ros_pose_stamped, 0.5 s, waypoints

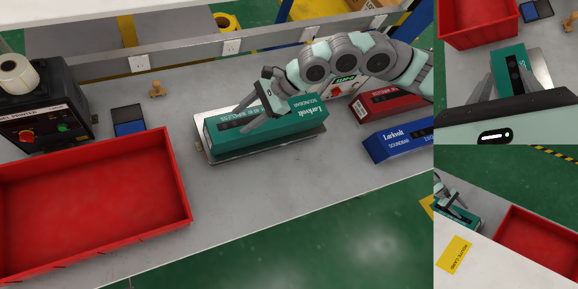R 518 -355 202, 57 -2 -82, -2 -100 1, 58. Base. Camera 786 -16 867, -23 -38 -90, -94 32 11
pose: {position: {x: 0.5181, y: -0.3547, z: 0.2025}, orientation: {x: 0.953, y: -0.010, z: 0.301, w: 0.008}}
gripper: {position: 0.0579}
base: {forward: 0.0000, left: 0.0000, turn_left: 0.000}

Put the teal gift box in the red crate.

pose: {position: {x: 0.4119, y: -0.3718, z: 0.2091}, orientation: {x: 0.954, y: -0.001, z: 0.301, w: -0.001}}
gripper: {position: 0.1099}
